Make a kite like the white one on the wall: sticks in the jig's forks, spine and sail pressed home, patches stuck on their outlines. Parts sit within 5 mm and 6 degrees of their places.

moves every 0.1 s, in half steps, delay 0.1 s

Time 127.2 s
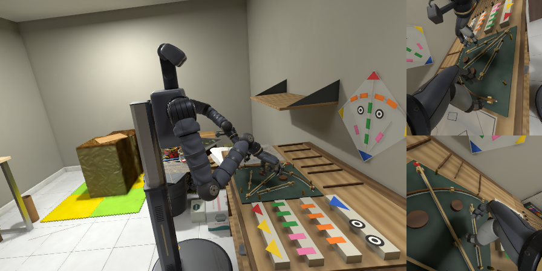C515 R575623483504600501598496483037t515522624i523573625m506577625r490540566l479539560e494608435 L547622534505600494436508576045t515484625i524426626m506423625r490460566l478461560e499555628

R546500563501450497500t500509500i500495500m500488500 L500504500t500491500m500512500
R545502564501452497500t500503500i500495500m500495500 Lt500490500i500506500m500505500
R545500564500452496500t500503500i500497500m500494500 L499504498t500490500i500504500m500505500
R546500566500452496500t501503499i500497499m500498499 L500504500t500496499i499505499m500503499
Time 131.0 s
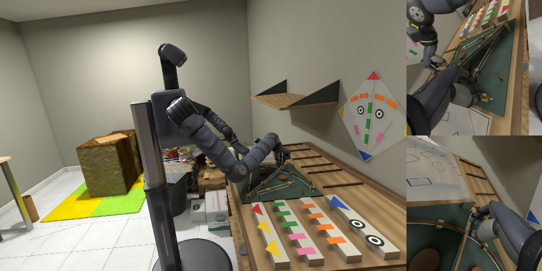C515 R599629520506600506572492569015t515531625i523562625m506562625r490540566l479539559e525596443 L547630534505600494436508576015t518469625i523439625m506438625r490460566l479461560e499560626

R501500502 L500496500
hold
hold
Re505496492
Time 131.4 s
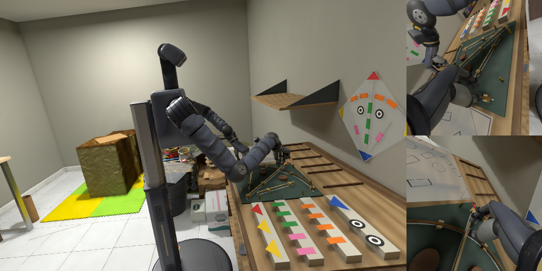C515 R599629520506600506572492569014t515533624i523562625m506562625r490540566l479539559e525596443 L547628534505600493436508576014t515468625i523439625m506438625r490460566l479461560e499559627

Re519482477 Le503494501
Re533466462
Re542456457
Re543452459
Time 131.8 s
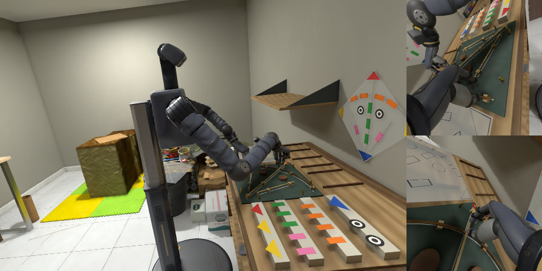C515 R599628520506600506572492569014t515533624i523562625m506562625r490540566l479539559e528592439 L546628534506600493436509576014t515468625i523439625m506438625r490460566l479461560e499558627

Re541450464
Re538446470
Re537444476
Re537444480
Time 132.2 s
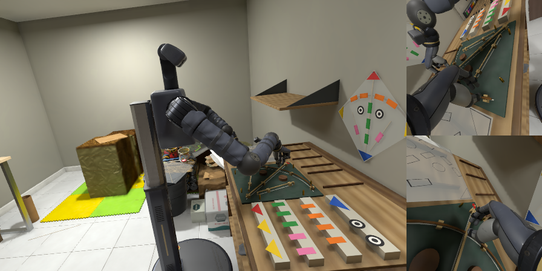C515 R599629520506600505572492569014t515533624i523562625m506562625r490540566l479539559e537582432 L546628534505600493436508576014t515468625i523439625m506438625r490460566l479461560e499558627

R500500500e536444486
Re534442491
Re532440495
Re530442499
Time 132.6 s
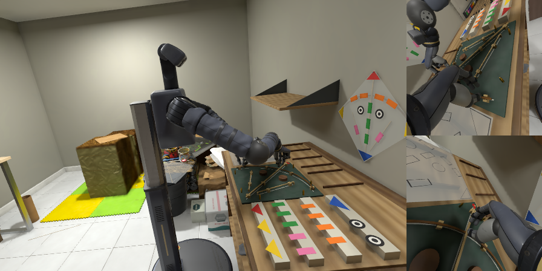C515 R599629520506600506572492569014t515533624i523562625m506562625r490540566l479539559e547566428 L547628534505600493436508576014t515468625i523439625m506438625r490460566l479461560e499558627

Re528442504
Re527440507
Re526440513
Re521450516
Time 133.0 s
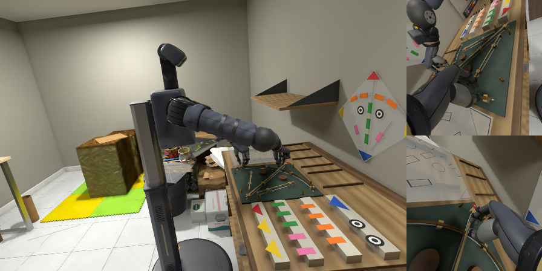C515 R599629520506600506572492569014t515533624i523562625m506562625r490540566l479539559e551557429 L546628534505600493436508576014t515468625i523439625m506438625r490460566l479461560e499558627

hold
hold
hold
L500500500
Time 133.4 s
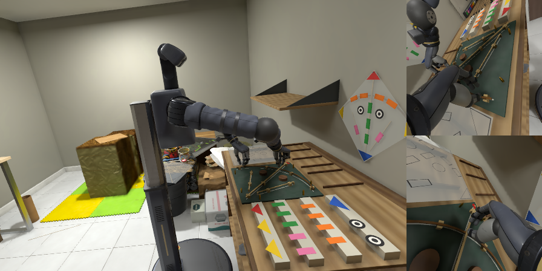C515 R599629520506600506572492569014t515533624i523562625m506562625r490540566l479539559e554550431 L546628534505600493436508576014t515468625i523439625m506438625r490460566l479461560e499558627

hold
R498490501500504500500t500493500i500507500m500507500 L501490506500496500500t500507500i500492500m500493500
R496470505499512503500e504482500 L504470514501490502500
R490462511497526506500 L509462532502478503500
R484474521494546510500 L517476557505458509500
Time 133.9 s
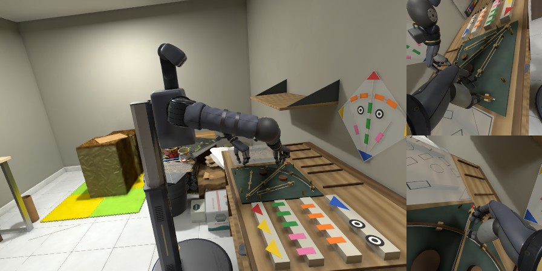C515 R598625521505600505576493564026t515527624i523568625m506568625r490540566l479539559e554548432 L547624536505600494432508573026t515474625i523432625m506433625r490460566l479461560e497556629

R480492526494558513500 L524492576507444512500
R481498527494564513500 L526500584508440514500
R481500527495564515500e507512570 L528500588507438512500e482490513
R480500526496564516500e504508574 L529500585505438513500
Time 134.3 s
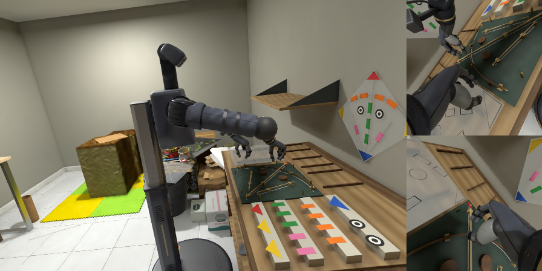C515 R595622525498600501595502533028t515526624i523569625m506569625r490540566l479539559e555552440 L551622550498600499411499545028t515475625i523431625m506432625r490460566l479461560e493556631

R481500523497564515500e500512572 L529500585504438514500
R479500524500564516500e496516568 L527500586502438515500
R479500524502564515500e493516562 L527500586502438515500
R481500523502564515500e490516557 L527500586499440514500
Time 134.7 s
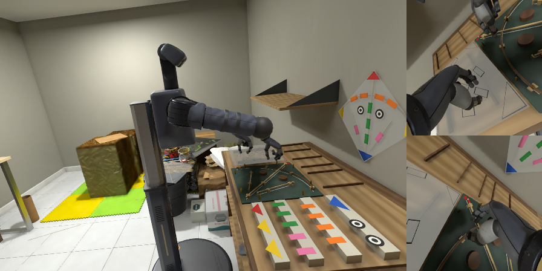C515 R590623530487599503598514486028t515526624i523569625m506569625r490540566l479539559e555554454 L557623569488599498401488501028t515475625i523431625m506432625r490460566l479461560e491554633

R480502521505564516500e487520552 L527500586496440514500
R480500521508562514500e487516545 L527500589496438514500
R478500522510562513500e487516538 L527500589494438513500
R477502520511564510500e487518533 L526500587493440511500
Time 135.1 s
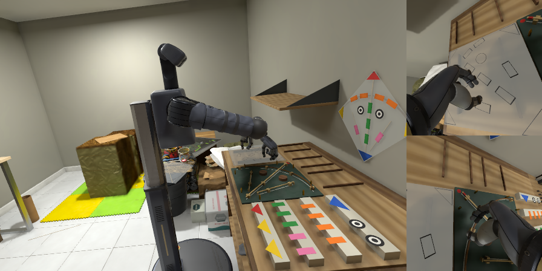C515 R586622536480597515579525444028t515526624i523569625m506569625r490541566l479539559e553558465 L563623587480597489412477457028t515475625i523431625m506432625r490460566l479461560e490552634

R477502520512564509500e487520529 L524500588493440511500
R475500521514564508500e486518520 L524500588490438511500
R477500520514564508500 L524500588489438509500
R475502521516562507500 L524500588488440507500
